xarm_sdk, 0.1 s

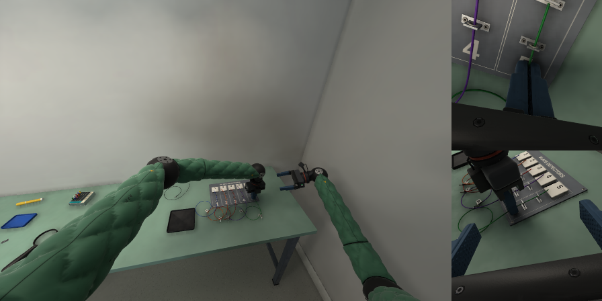R 773 -454 127, 28 90 -34, 95 -30 0, 110. L 772 -297 19, 0 1 -100, 13 -99 -1, 1. Base. Camera 154 -23 758, 84 -14 -52, -16 -99 0
right.set_servo_cartesian([772.6, -454.4, 127.4, -179.7, -70.1, 72.4])
right.set_gripper_position(850)
left.set_servo_cartesian([772.3, -296.9, 19.1, -179.6, 0.0, 7.7])
left.set_gripper_position(11)
base.move(0.0, 0.0, 0.0)

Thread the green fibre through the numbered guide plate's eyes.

right.set_servo_cartesian([772.7, -454.4, 127.3, -179.8, -70.0, 72.5])
left.set_servo_cartesian([781.1, -294.0, 20.1, -179.8, 0.2, 3.5])
left.set_gripper_position(30)
base.move(0.0, -0.1, 0.0)
